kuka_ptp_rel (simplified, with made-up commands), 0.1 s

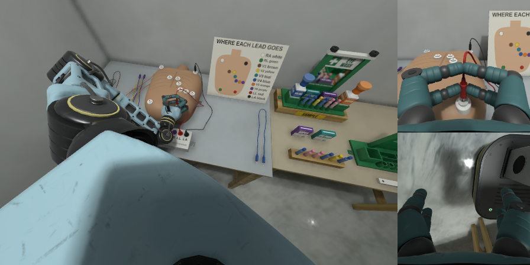R joints -43 7 0 59 -164 19 76, -52 -290 510, -5 0 -100, -5 100 0, 112, tips 19 -66 131, 19 66 131, -19 66 131, -19 -66 131. L joints 50 77 -120 123 -50 -99 -135, 384 413 945, 88 47 -2, 47 -88 -1, 0, tips 19 5 108, 19 -6 108, -19 -11 107, -19 10 107. Torso joints 758. Base. Head 40 62. Camera 99 42 1439, 36 30 -88, 64 -77 0

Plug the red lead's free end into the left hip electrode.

; hold
